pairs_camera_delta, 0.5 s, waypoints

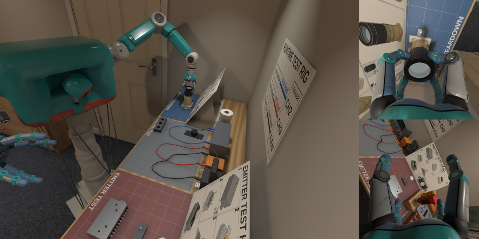R -350 101 438, 91 24 34, 19 48 -86, 126, tips 0 -73 123, 72 0 123, 0 72 123, -72 0 123. L 65 -210 1221, -7 82 57, -82 29 -50, 54, tips 0 33 123, 32 0 123, 0 -34 122, -35 0 123. Base. Camera 664, 5 -81 -58

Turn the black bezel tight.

R: position x=+0 y=+0 z=+1 | L: position x=+0 y=+0 z=+0 rotation rx=-0.1 ry=+0.7 rz=+0.5 grip=+11 thumb thumb_x=+0 thumb_y=+5 thumb_z=+0 index index_x=+7 index_y=+0 index_z=+0 middle middle_x=+0 middle_y=-5 middle_z=+1 ring ring_x=-4 ring_y=+0 ring_z=+0 | base forward=+0 left=+0 turn_left=+0.0
